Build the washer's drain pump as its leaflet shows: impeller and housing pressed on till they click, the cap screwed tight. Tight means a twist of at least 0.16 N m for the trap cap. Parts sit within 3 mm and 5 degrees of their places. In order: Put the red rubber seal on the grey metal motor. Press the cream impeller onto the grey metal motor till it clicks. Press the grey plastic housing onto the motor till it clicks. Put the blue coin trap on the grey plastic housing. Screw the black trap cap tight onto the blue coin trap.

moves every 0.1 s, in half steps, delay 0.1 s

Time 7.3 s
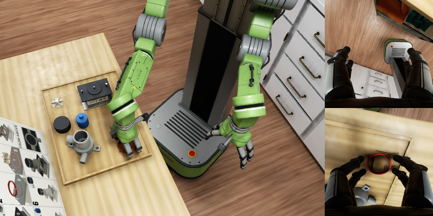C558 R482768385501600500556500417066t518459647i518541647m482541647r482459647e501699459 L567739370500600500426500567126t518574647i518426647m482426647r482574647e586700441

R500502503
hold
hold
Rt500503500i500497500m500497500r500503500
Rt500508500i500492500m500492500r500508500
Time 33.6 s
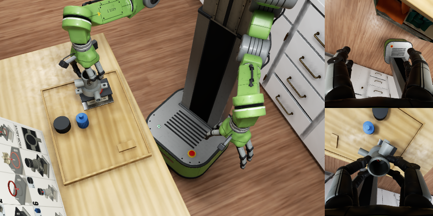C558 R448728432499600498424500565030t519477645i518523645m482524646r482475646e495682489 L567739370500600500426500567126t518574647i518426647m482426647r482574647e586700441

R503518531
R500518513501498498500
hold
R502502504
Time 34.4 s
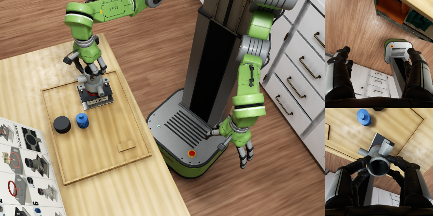C558 R448731438500600499421500562030t519477645i518523645m482524646r482475646e498686494 L567739370500600500426500567126t518574647i518426647m482426647r482574647e586701441

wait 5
R502500501
hold
hold
hold
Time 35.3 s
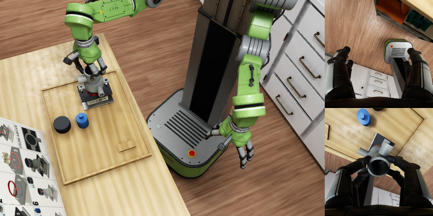C558 R448732437500600499421500562030t519477645i518523645m482524646r482475646e498686494 L567739370500600500426500567126t518574647i518426647m482426647r482574647e586701441

hold
R500502500
R500506500
R500508500
R500508503
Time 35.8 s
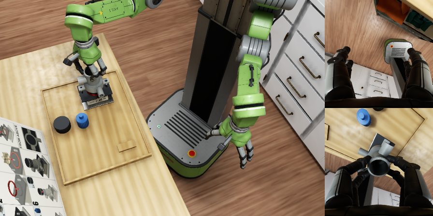C558 R448733437500600500421500562030t519477645i518523645m482524646r482475646e498686494 L567739370500600500426500567126t518574647i518426647m482426647r482574647e586701441

R500508503
R502508501
R502508501
R502510501
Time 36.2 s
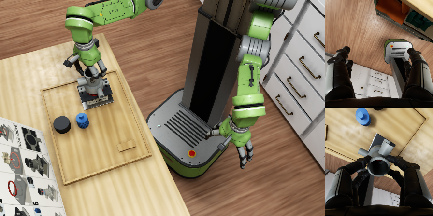C558 R448735437500600499421501562030t519477645i518523645m482524646r482475646e498688494 L567739370500600500426500567126t518574647i518426647m482426647r482574647e586701441

R500510503
R500508503
R502508501
R502510501
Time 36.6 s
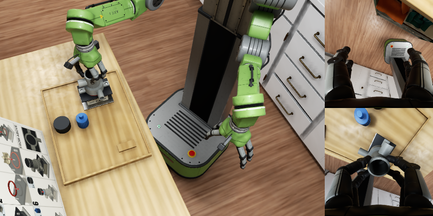C558 R448737437500600500421500562030t519477645i518523645m482524646r482475646e498689494 L567739370500600500426500567126t518574647i518426647m482426647r482574647e586701441

R502510501
R500508503
R502508501
R502510501
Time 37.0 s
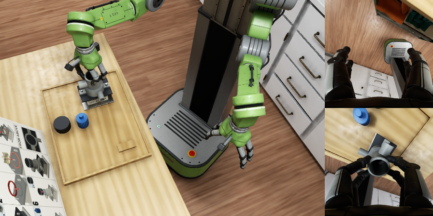C558 R448739437500600500421500562030t519477645i518523645m482524646r482475646e498690494 L567739370500600500426500567126t518574647i518426647m482426647r482574647e586701441

R502512501
R502512504t499522491i501466484m501465484r501537483
R500512503i501466484m501465484r501536483
R502510501i501466484m501465484r501536483
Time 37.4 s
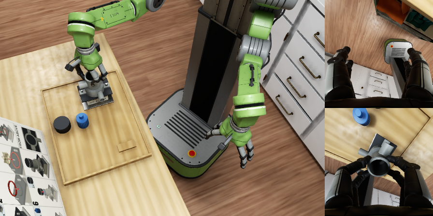C558 R448740437500600499421500562030t519477645i518523645m482524645r482475645e498691494 L567739370500600500426500567126t518574647i518426647m482426647r482574647e586701441

R502504501i501466484m501465484r501536483
R500500503i501466484m501465484r501536483
R500496503i501466484m501465483r501536483
R502494501i501466484m501465483r501537483
R502492501i501466484m501465483r501537483
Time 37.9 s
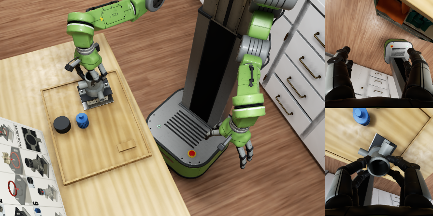C558 R448739437500600500421500562030t519477645i518523645m482524645r482475646e498690494 L567739370500600500426500567126t518574647i518426647m482426647r482574647e586701441

Ri501466484m501465483r501537483
Ri501466484m501465483r501537482
Ri501466484m501465484r501537483
R503498503i501466484m501465484r501537483
Ri501466484m501465483r501537482
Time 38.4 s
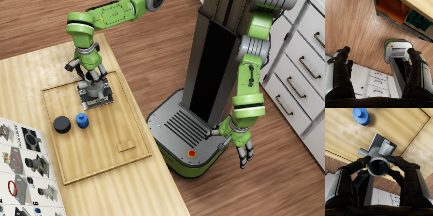C558 R448739437500600500421500562030t519477645i518523645m482524645r482475646e498690494 L567739370500600500426500567126t518574647i518426647m482426647r482574647e586701441

Ri501466484m501465483r501537482
Ri501466484m501465483r501537482
R502498501i501466484m501465483r501537482
Ri501466484m501465483r501537482
Ri501466484m501465484r501537483
Ri502466484m502465483r501537482
Rt499518493i501472488m501471488r501531487
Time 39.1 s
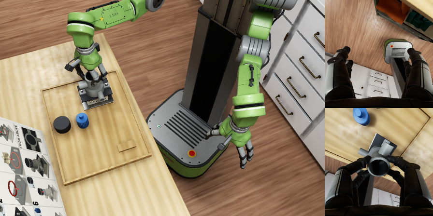C558 R448739437500600500421500562031t519476645i518524645m482524646r482475646e498690494 L567739370500600500426500567126t518574647i518426647m482426647r482574647e586701441

Rt500507498i501489497m501488497r501513497
Rt500499500i500500501m500500501r500500501
Rt500499500i500501500m500501500r500499500
Rt500499500i500501500m500501500r500499500
Rt500498499i500501499m500501499r500498499
Rt500495500i500505500m500505500r500495500
Rt499492501i500508500m500507500r500493500
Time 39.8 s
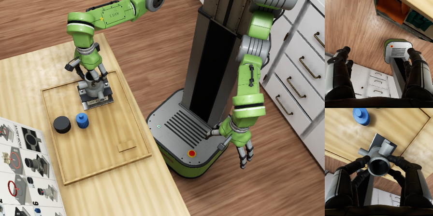C558 R448739437500600500421500562038t519473645i518527646m482527646r482472646e498690494 L567739370500600500426500567126t518574647i518426647m482426647r482574647e586701441

Rm500508500r500495500
Rm500504500r500497500
R500496503i500501500
R500478503
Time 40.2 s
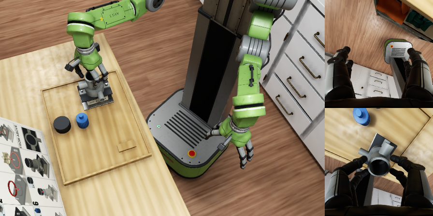C558 R448739437500600499421500562052t518466646i518534646m482534646r482466646e498690494 L567739370500600500426500567126t518574647i518426647m482426647r482574647e586701441

R500458500
R498446483e485478477
R493450461t500502500i500498500m500498500r500502500e475478461
R490480434t500508500i500493500m500493500r500507500e466488443
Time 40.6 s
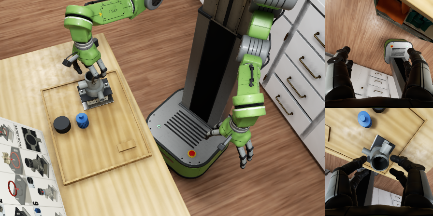C558 R448731435500600499421500562052t518466646i518534646m482534646r482466646e497687493 L567739370500600500426500567126t518574647i518426647m482426647r482574647e586701441

R485516415t500512500i500489500m500489500r500512500
R484546409t500502500i500498500m500498500r500502500
R486558416t500509498i500486497m500485497r500515497
R491566438t500503500i500498500m500498500r500503500
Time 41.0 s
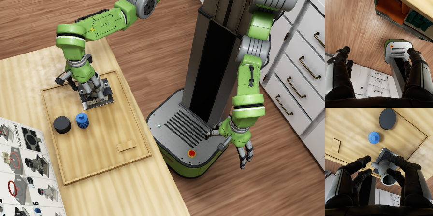C558 R444735417501600501421500562037t518474646i518527646m482527646r482474646e490686480 L567739370500600500426500567126t518574647i518426647m482426647r482574647e586701441

R495566462i500497501m500497501r500503501
R498556483t500505499i500494499m500494499r500506499
R501540496t500514495i500479493m500479493r500521492
R502522501t500499501i500500501m500500501r500499501
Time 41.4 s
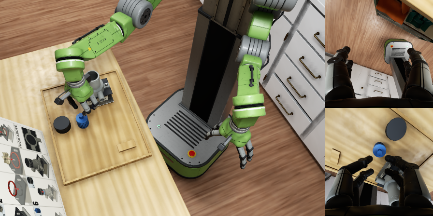C558 R443748410501600501421500562022t518481645i518519645m482519645r482481646e487690473 L567739370500600500426500567126t518574647i518426647m482426647r482574647e586701441

R502512501r500493502
Ri500512504m500512504
hold
R500500503
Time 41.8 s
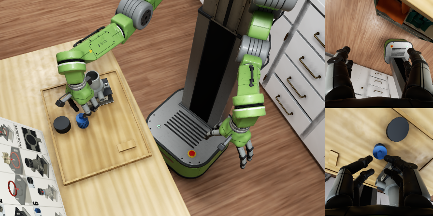C558 R443750409500600500421500562026t518479647i518521647m482521647r482480646e487692473 L567739370500600500426500567126t518574647i518426647m482426647r482574647e586701441

hold
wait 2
R497510503e497492497
R495524503
R495528503
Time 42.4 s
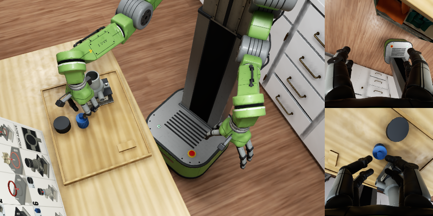C558 R443751409500600500421500561027t518478647i518522647m482522647r482479646e487692473 L567739370500600500426500567126t518574647i518426647m482426647r482574647e586701441

R499524502
R500512503
hold
hold
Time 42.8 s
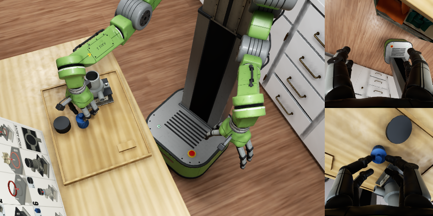C558 R442756409500600500421501562027t518478647i518522647m482522647r482479646e486693473 L567739370500600500426500567126t518574647i518426647m482426647r482574647e586701441

Rt500504500i500497500m500497500r500502501
Rt500506500i500495500m500495500r500504501
R502500501r500504500
Rt500506500i500495500m500495500r500506500
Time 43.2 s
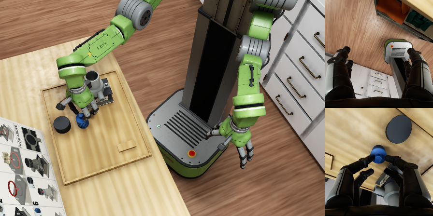C558 R442756410500600499421501562022t518481647i518520647m482520647r482480647e487693473 L567739370500600500426500567126t518574647i518426647m482426647r482574647e586701441

Rt500506500i500495500m500495500r500506500
Rt500506500i500495500m500495500r500505500
Rt500501500i500499500m500495500r500505500
Rt500506497i500492497m500494498r500507497
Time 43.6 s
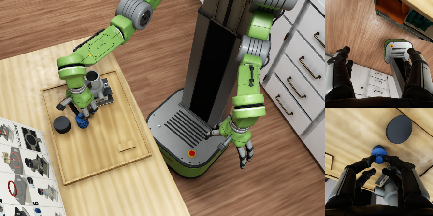C558 R442756410500600499421501562013t518487648i518516647m482514647r482486647e487693473 L567739370500600500426500567126t518574647i518426647m482426647r482574647e586701441

Rt500515493i500479491m500483492r500518491
Rt500522488i500470484m500475485r500526485
Rt500519490i500473486m500481489r500519489
Rt500519491i500473487m500483491r500517491
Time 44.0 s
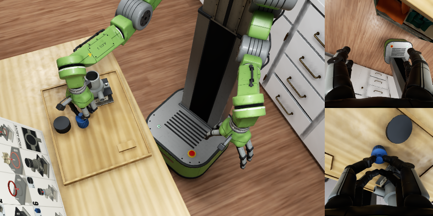C558 R442756410500600499421500562010t518489647i518515647m482506643r482495643e487693473 L567739370500600500426500567126t518574647i518426647m482426647r482574647e586701441

hold
Ri500472486m500483491
Ri500473487
R500494503t500518491i500474487
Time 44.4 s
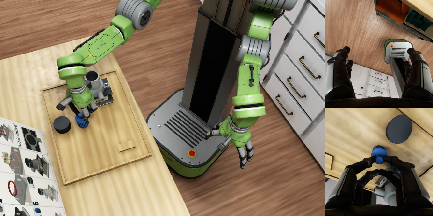C558 R442756410500600499421501562009t518489646i518515646m482506643r482495643e487693473 L567739370500600500426500567126t518574647i518426647m482426647r482574647e586701441

R500476503m500484492r500516492
R500454503
R502424501
R502400501t501517492i500475488r500515492
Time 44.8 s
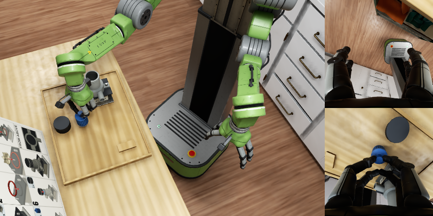C558 R442752410500600499421500562009t518489646i518515646m482506644r482496643e487692474 L567739370500600500426500567126t518574647i518426647m482426647r482574647e586701441

R502388504
R503388513
R509398536i500476489m500485493r500514493
R517416561t500516493
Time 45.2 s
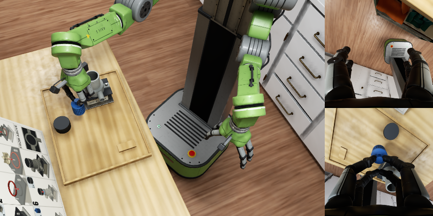C558 R443730411500600499421501562009t519489646i518515646m482506644r482496643e486682473 L567739370500600500426500567126t518574647i518426647m482426647r482574647e586701441

R524446587
R527470603
R528488601i500477489m500486493r500513493
R524498587
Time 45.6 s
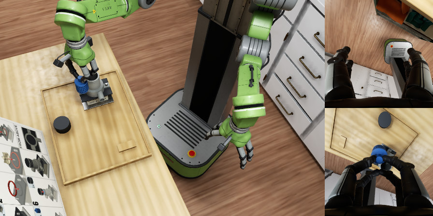C558 R447718426499600498421501562010t519489647i518515647m482506644r482495643e493678486 L567739370500600500426500567126t518574647i518426647m482426647r482574647e586701441

R517506561t499515493i500478490m500487493r500512494
R511510540m500488494
R505508519i501479490
R502506510r500511494
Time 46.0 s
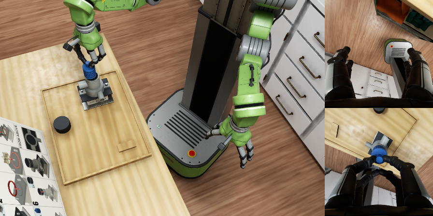C558 R451718440500600498421501562010t518489647i518515647m482506644r482495643e498683494 L567739370500600500426500567126t518574647i518426647m482426647r482574647e586701441

hold
hold
hold
hold
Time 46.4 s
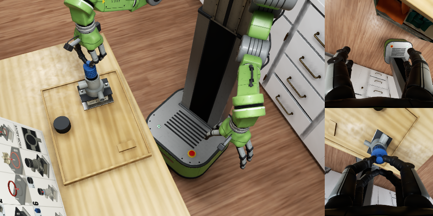C558 R451719441500600499421500562010t518489647i518515646m482506644r482495643e498684495 L567739370500600500426500567126t518574647i518426647m482426647r482574647e586701441

hold
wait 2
R502504501
R502508501
R502512501
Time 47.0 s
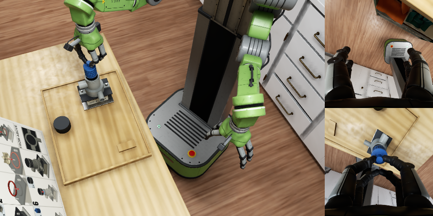C558 R451719441500600500421500562010t518489647i518515646m482506644r482495643e498684495 L567739370500600500426500567126t518574647i518426647m482426647r482574647e586701441

R502514501
R502522501
R500530503e503514503
R500536503
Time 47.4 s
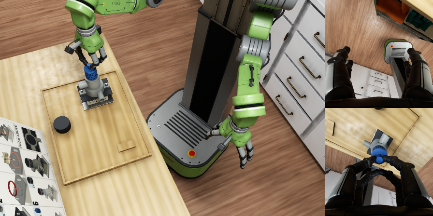C558 R451723440500600500421500562010t518489647i518515646m482506644r482495643e498687495 L567739370500600500426500567126t518574647i518426647m482426647r482574647e586701441

R500538503
R500538503e505518504
R500532503
R500522503
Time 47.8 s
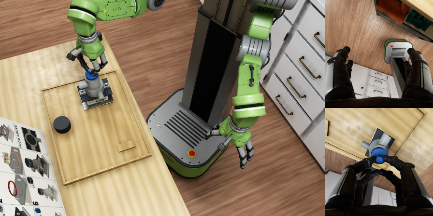C558 R451731440500600500421501562010t518489647i518515646m482506644r482495643e499691496 L567739370500600500426500567126t518574647i518426647m482426647r482574647e586700441

R500514503t500511495i500483493m500491495r500509496
R500506503t500504499i500494498m500497499r500503499
R500502503t500499500i500501500m500501500r500499500
Rt500499500m500501500r500499500
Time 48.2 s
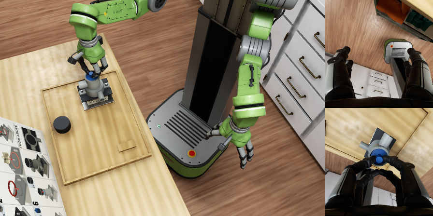C558 R451734440500600500421500561010t518488647i518515647m482507644r482495644e500692496 L567739370500600500426500567126t518574647i518426647m482426647r482574647e586700441

Rt500499499i500502500m500502500r500498500
Rt500499499i500502500m500502500r500498500
Rt500495500i500505500m500506501r500493501
Rt500494500m500508502r500491502
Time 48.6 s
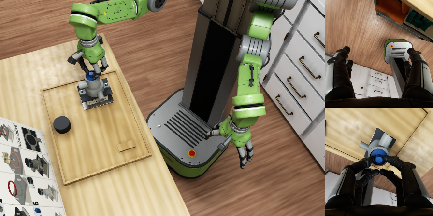C558 R451734441500600500421500562015t518485647i518517647m482509644r482493644e500692497 L567739370500600500426500567126t518574647i518426647m482426647r482574647e586700441

Rt500496500i500502500m500508502r500491502
Ri500499500
Rr500496501
Rt501500500i500499500m500502500
